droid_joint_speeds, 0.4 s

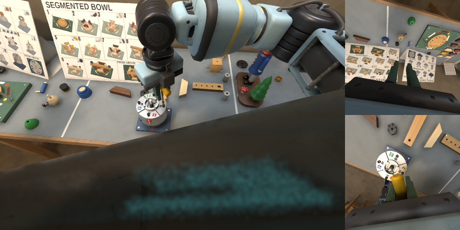R joints 97 24 -82 110 87 -97 -113, 393 -61 175, 0 0 -100, 32 -95 0, 18. L joints 147 77 -118 122 82 -72 25, 467 380 315, 58 -1 -82, 30 94 19, 21. Torso joints 495. Base. Head -15 60. Camera 108 -17 542, 48 -13 -87, -26 -97 0

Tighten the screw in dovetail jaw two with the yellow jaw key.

[-0.02, 0.00, 0.03, 0.00, -0.02, -0.04, 2.06, 1.00, 0.00, 0.00, 0.00, 0.00, 0.00, 0.00, 0.00, 0.81, 0.000, 0.000, 0.000, 0.000, 0.00, 0.00]
